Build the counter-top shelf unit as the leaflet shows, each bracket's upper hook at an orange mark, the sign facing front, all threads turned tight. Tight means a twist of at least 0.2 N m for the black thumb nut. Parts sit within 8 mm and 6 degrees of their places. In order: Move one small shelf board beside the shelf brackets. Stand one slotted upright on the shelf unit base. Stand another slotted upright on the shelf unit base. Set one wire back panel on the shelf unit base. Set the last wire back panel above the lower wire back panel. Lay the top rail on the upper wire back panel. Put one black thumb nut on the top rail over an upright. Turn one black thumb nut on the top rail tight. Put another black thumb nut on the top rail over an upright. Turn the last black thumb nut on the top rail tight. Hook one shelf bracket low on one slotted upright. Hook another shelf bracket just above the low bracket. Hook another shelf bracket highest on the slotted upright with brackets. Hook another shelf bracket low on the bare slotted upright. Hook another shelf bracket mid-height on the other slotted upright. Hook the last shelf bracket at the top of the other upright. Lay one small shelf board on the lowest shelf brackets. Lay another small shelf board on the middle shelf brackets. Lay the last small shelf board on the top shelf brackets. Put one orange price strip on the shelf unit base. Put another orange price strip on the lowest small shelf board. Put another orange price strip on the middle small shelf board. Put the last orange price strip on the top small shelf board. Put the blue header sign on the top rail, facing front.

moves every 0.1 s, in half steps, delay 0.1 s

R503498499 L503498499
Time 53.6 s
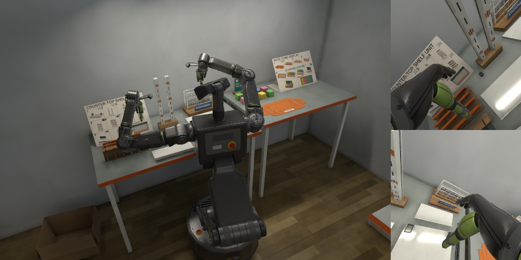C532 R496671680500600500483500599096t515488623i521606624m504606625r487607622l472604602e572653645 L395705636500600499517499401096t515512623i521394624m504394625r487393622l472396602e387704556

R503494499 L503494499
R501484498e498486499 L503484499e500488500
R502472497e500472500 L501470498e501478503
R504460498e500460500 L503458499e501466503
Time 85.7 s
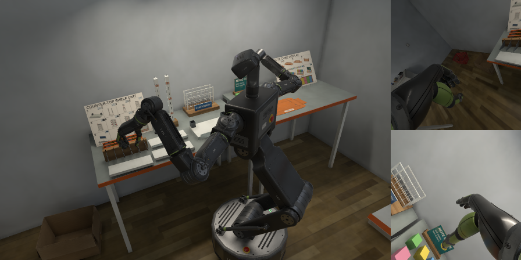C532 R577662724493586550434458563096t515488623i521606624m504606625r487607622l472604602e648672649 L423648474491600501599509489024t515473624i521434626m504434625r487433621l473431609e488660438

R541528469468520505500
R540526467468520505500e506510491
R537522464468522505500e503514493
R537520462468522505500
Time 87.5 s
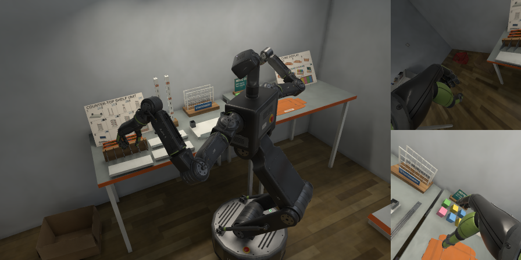C532 R593673706497600508460491591096t515488623i521606624m504606625r487607622l472604602e651675644 L422649474491600501599509489024t515473624i521434626m504434625r487433621l473431609e488660438

hold
B503502497
B512508488
B524516476
B535524465
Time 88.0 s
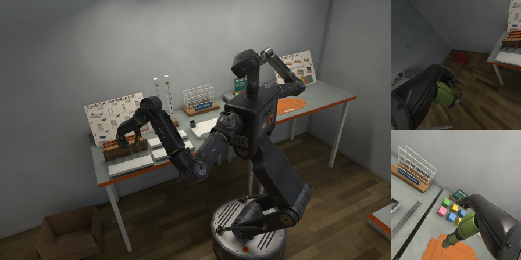C532 R594673706496600508463491592096t515488623i521606624m504606625r487607622l472604602e648675642 L419648477490600501599510486024t515473624i521434626m504434625r487433621l473431609e478660441

B544529458
B548531453
B548531453
B544529456
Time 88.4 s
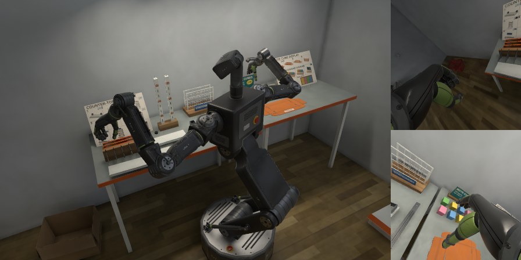C532 R589673703498600508475491596096t515488623i521606624m504606625r487607622l472604602e637675632 L385649499492600502596508474024t515473624i521434626m504434625r487433621l473431609e441660456

B537524464
B526517474
B513509486
hold
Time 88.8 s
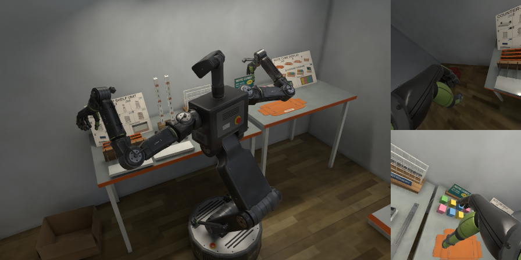C532 R587673701499600508484492598096t515488623i521606624m504606625r487607622l472604602e629675626 L364649519492600503593508464024t515473624i521434626m504434625r487433621l473431609e419660467

hold
hold
L495500503
hold
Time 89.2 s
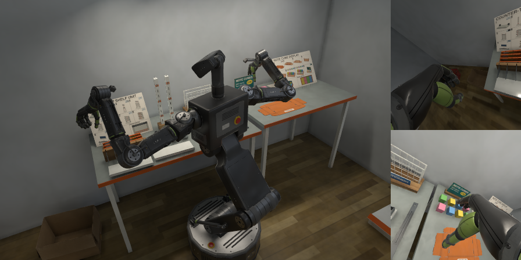C532 R589673700498600509484491598096t515488623i521606624m504606625r487607622l472604602e629675626 L366648518491600503593509464024t515473624i521434626m504434625r487433621l473431609e420660467

hold
hold
hold
hold
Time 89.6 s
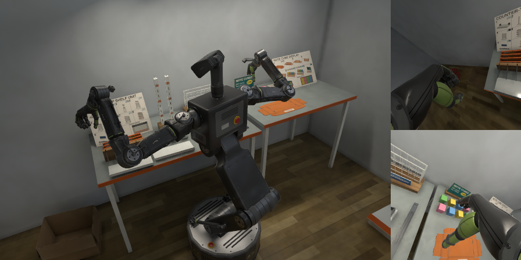C532 R588673700499600509484491598096t515488623i521606624m504606625r487607622l472604602e629675626 L365649518492600503593509464024t515473624i521434626m504434625r487433621l473431609e420660467

R496500502t500501500i500499500m500499500r500499500l500499500 L501500506t500501500i500499500m500499500r500499500l500499500
R474504502497498508500t500512501i500488501m500488500r500488500l500491505 L506508526506504495500t500513500i500487500m500487500r500488500l500489500
R448510499495496516500t500511501i500487501 L511518550512508488500t500516500i500484500m500484500r500484500l500485500
R423518498492496524500t500515501i500486501m500488500r500489500 L518526573515510481500r500487500
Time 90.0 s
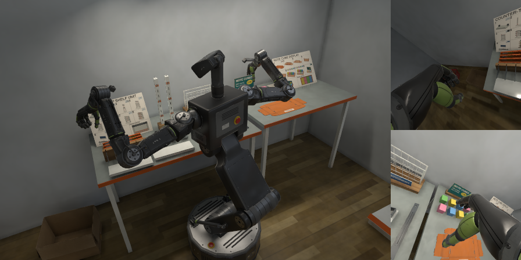C532 R585673700495600507484492598090t515494624i521598625m504600625r488600622l472600605e629675627 L367650522494600507592508463036t515479624i521427626m504428625r487427622l472425609e419660467

R408522499490496529500t500513500i500488500m500488500r500488500l501490504 L524530590521512479500r500493500l500493500
R399522498489494532500t500512500i500490500m500488500r500488500l501489502 L526534599523514478500t500502500
R398522497488494535500t500504500i500499500m500498500r500493500l500493502e491500518 L527536600523514478500
R397524495488494535500t501514499i500494499m500497499r500496500l500496500 L529534599524514477500
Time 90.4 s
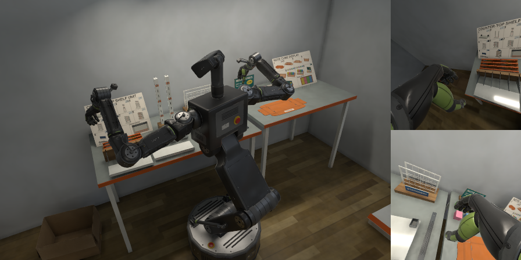C532 R564678699473596499481496598060t515510624i521584626m504585625r488585622l473586610e628673630 L373657542511597520589499455056t515489624i521418626m504418625r487417622l472415609e417659469

R397524495490494534500t500504500i500497500m500499500 L529534599524512477500
R398526497490494534500t501514499i500491500m500494500 L529534599523512478500
R398524497488494535500t499495500i500501500m500497500 L529536599523514478500
R397524495490494534500 L529536599522514478500
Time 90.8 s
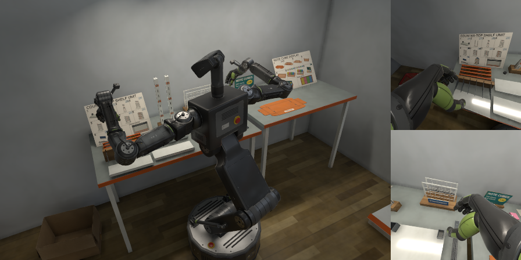C532 R541683697451586489477499597046t516519624i521579626m504583625r488583622l473585609e626670634 L380665563530589534583492445056t515489624i521418626m504418625r487417622l472415609e414658473

R395526496490496534500 L530534601523512478500
R395526496490496534500 L530534601521512479500
R398526497490494534500 L529536599522512480500
R398526497490494534500 L529536599523512480500
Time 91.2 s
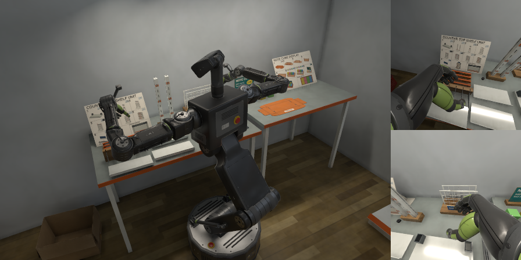C532 R515689696430568479472502596055t515512624i521582625m504582625r488583622l473585609e621663643 L389673588550575543575488435056t515489624i521418626m504418625r487417622l472415609e407657481

R398526497490496534500 L529536599523512480500
R403524497490496534500 L528536598522512480500
R407522497491496531500e438486560 L528534593520510481500e467506561
R420518497493496526500 L523526578517508485500
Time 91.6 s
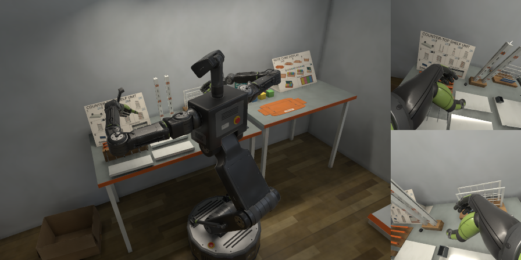C532 R493694695417548471468502595055t515512624i521582625m504582625r488583622l473585609e609656655 L396681609565558548566487426056t515489624i521418626m504418625r487417622l472415609e400658493

R440516496495496521500 L518518558514506488500
R452508497495496518500 L517516548513506489500
R454510496495498516500 L518516545511504490500
R445510496495498518500 L518518554513506489500
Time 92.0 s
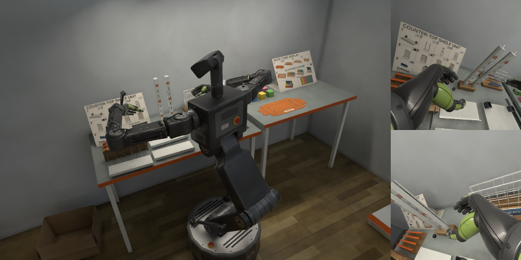C532 R480696693412534466464502593055t515512624i521582625m504582625r488583622l473585609e601665661 L400685621572548550561488422056t515489624i521418626m504418625r487417622l472415609e397661503

R434518497494498523500 L520522564514508487500
R423520498493496526500 L523528573514510484500
R414522498491496527500 L526532585518510482500
R408520494490496529500 L531534594520510481500
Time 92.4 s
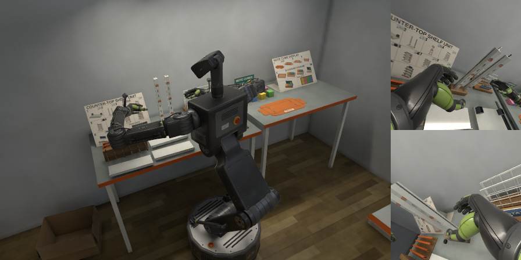C532 R463700693409516462461501592055t515512624i521582625m504582625r488583622l473585609e588684664 L405690637581533549554490416056t515489624i521418626m504418625r487417622l472415609e395671518

R420520492490496525500 L527536600522512480500e523596611
R441514493494498519500 L521536601522512480500e543608624
R469506495496500511500 L510536593517510480500e556590624
L500532582516508483500e559558625
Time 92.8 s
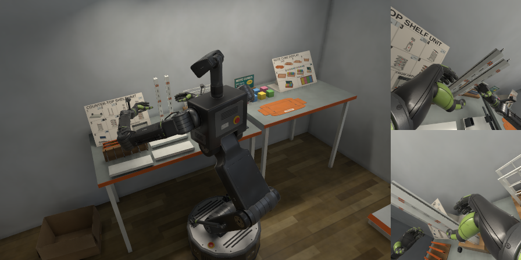C532 R450703692409501459459500591055t515512624i521582625m504582625r488583622l473585609e575696663 L410697657588515545546495411056t515489624i521418626m504418625r487417622l472415609e403691544

R502496499501500502500 L497526571513506487500e561528619
L494522556511504490500
R501496497 L494516543509504491500
L498508523
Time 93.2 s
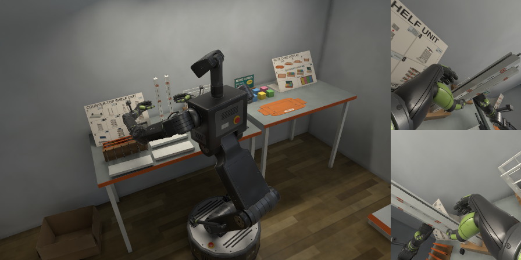C532 R450703692409500459459500591055t515512624i521582625m504582625r488583622l473585609e574696663 L409702672591501541541500409056t515489624i521418626m504418625r487417622l472415609e415692567

L501502506
hold
L500496496500500500500
hold
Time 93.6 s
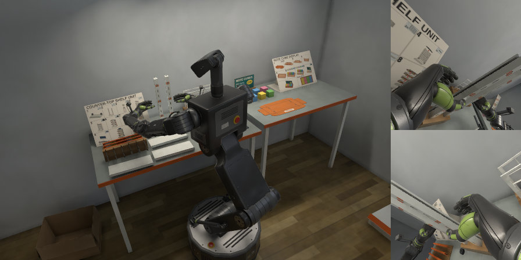C532 R450703692409500459459500591055t515512624i521582625m504582625r488583622l473585609e575696663 L409703673591500540540500409056t515489624i521418626m504418625r487417622l472415609e416691570

L501498497
hold
hold
hold
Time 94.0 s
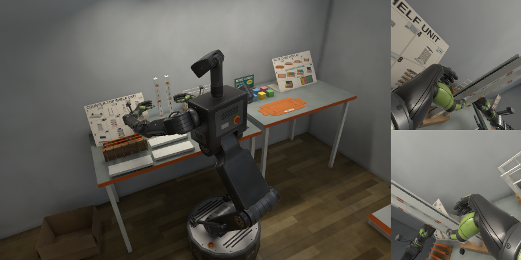C532 R450703692409500459459500591055t515512624i521582625m504582625r488583622l473585609e575696663 L409703673592500540540500408056t515489624i521418626m504418625r487417622l472415609e416691570

hold
L502496495
R502496495 L503494492
R501496493 L503496492
hold
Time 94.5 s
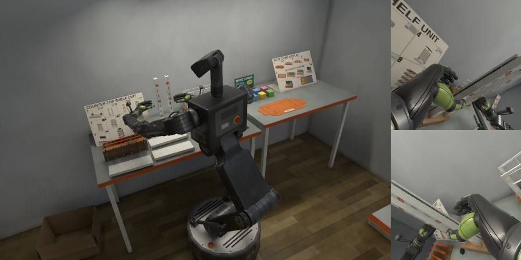C532 R450703691409500459459500591055t515512624i521582625m504582625r488583622l473585609e575696663 L409703673592500540540500408056t515489624i521418626m504418625r487417622l472415609e415692569

hold
hold
R486494494 L518498505
R469492486500502500500 L535500512
R461492484 L543504515499502498500
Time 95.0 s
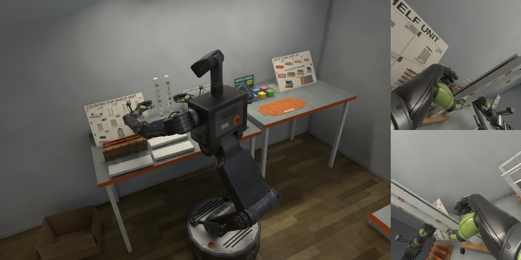C532 R447702690409500460460500591055t515512624i521582625m504582625r488583622l473585609e572698662 L412703674592500540540500408056t515489624i521418626m504418625r487417622l472415609e416694568

R463494483 L541502515
R468494485 L538500515
R475496486 L532498511
R487498491 L518496505
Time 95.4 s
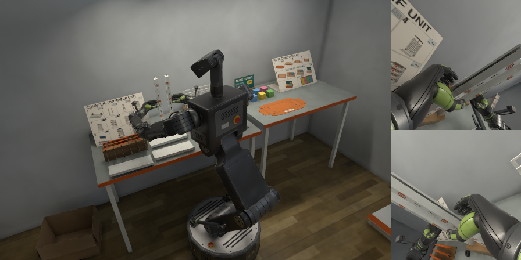C532 R440702687408500460460500592055t515512624i521582625m504582625r488583622l473585609e566702661 L419704677592500539539499408056t515489624i521418626m504418625r487417622l472415609e418696569

hold
hold
Rt500505500i500495500m500495500r500495500l500495500 Lt500494500i500505500m500505500r500505500l500505500
hold
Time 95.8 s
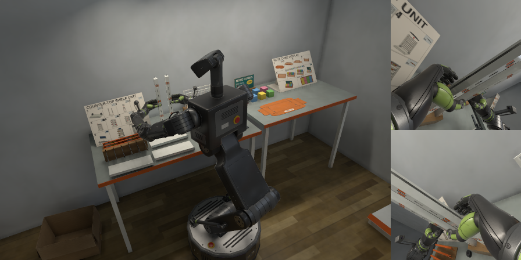C532 R439702687408500460460500592051t515514624i521580625m504580625r488581622l473582609e565702661 L421704678592500540540499408051t515486624i521420626m504420625r487419622l473418609e418696569

Rt500505500i500495500r500495500 L503498496i500505500m500505500r500505500l500505500
Rt500504500i500495500m500496500r500495500l500496500 Lt500496500i500505500m500505500r500505500l500505500
Rt500504500i500496500m500496500r500495500l500495500 Lt500496500i500506500m500505500r500505500l500505500
Ri500495500m500496500r500495500 Li500506500m500505500r500505500l500505500
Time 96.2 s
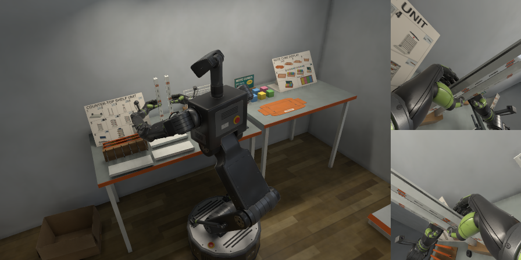C532 R439702687408500460460500592042t515518624i521574625m504575625r488575622l472577609e565702661 L421704678592500540540499408041t515482624i521425626m504426625r487425622l473423609e418697568

Rt500504500i500496500m500496500r500495500l500495500 Lt500496500i500506500m500505500r500505500l500505500
Ri500496500m500496500r500495500l500495500 Lt500496500i500506500m500505500r500505500l500505500
Rt500504500i500496500m500496500r500495500l500495500 Lt500496500i500506500m500505500r500505500l500505500
Rt500504500i500496500m500496500r500494500l500495500 Lt500496500i500506500m500505500r500505500l500505500
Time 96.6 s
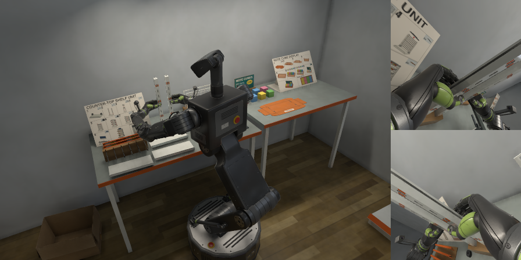C532 R439702687408500460460500592032t515523624i521569625m504570625r488569622l472571609e565702661 L421704678592500540540499408029t515477624i521433626m504432625r487431622l473430609e418697568

Rt500504500i500496500m500496500r500494500l500495500 Lt500496500i500500499m500505500r500505500l500505500
Rt500504500i500496500m500496500r500494500l500495500 Lt500501500m500505500r500505500l500505500
Rt500499500i500496500m500496500r500500499l500495500 Lt500494499i500505499m500501499r500507500l500506500
Ri500495500m500496500l500495500 Lt501483496i499511498m501503498r500503499l500505500
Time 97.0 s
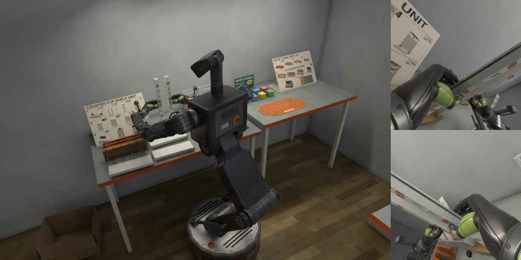C532 R439702687408500460460500592028t515523625i521565625m504566625r487566622l472565609e565702661 L421704678592500540540500408027t515478625i521435625m504435625r487436622l473436609e418697568

Rt500506499i500498500m500499500r500498499l500498500 Lt502471491i499516496m501505497r501504499
Rt502519496i500494498m500498499r500499500 Lt503470490i499514496m501506498r501505498
Rt503529491i499490496m500496498r500498500 Lt503470490i500515495m500507498r501505498l500502499
Rt503530490i499486495m500493497r500496499 Li500516495
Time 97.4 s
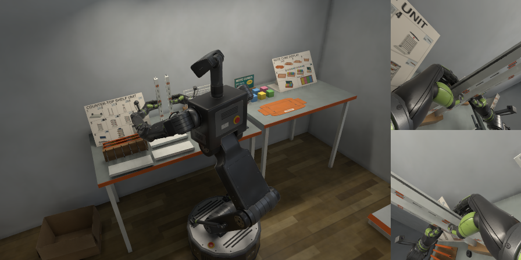C532 R439702687408500460460500592025t515526624i521566625m504566625r487567622l472564609e565702661 L421704678592500540540500408024t515475624i521436625m504435625r488435622l472438609e418697568

Ri499484495m500491497l501497499
hold
R500494496r501494498 L500494496
R500484496l500499500 L500484496
R501472497 L501472497
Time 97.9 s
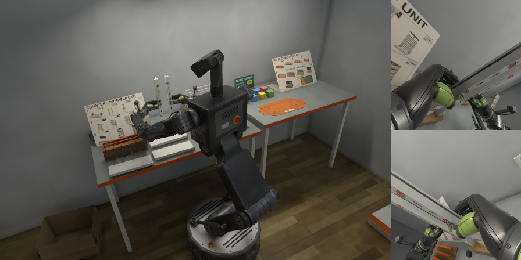C532 R439701687408500460460500592024t515526624i520565625m504566625r487566621l472562609e566702661 L421703678592500540540499408024t515475624i522436625m504435625r488435622l472438609e418697568

R501460497499500503500 L503462496
R500458496 L503458496r500504499l501500500
R500460496 L502460495
R503458496 L500460496
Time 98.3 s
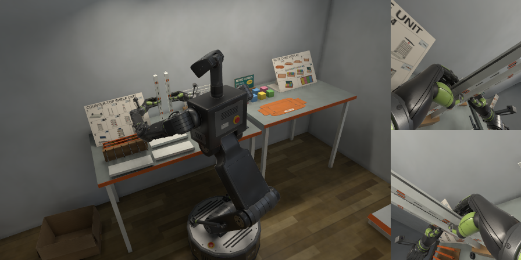C532 R439693687408500460460500592024t515526624i520565625m504566625r487566621l472562609e566700662 L421695678592500540540499408024t515475624i522436626m504435625r487435622l473438609e415695566

R509446500 L495450494
R520436504e517460521 L496438491
R549442505e545452518 L522438485
R580458505e575450508 L556448482
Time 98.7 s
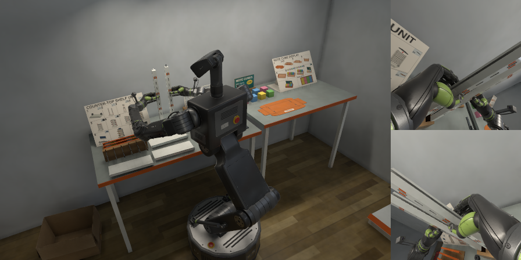C532 R446682688408500460460500592024t515526624i520565625m503565625r488565621l473561609e571693665 L423684676592500540540499408024t515475624i522436626m504435625r487435622l473438609e411692563

R600476504498500501500e592450497 L586468480e482504464
R609488504 L599482480497500499500
R609496504 L607490481t504471490i498517494r501505498l500499501
R609494504499498498500 L605488482
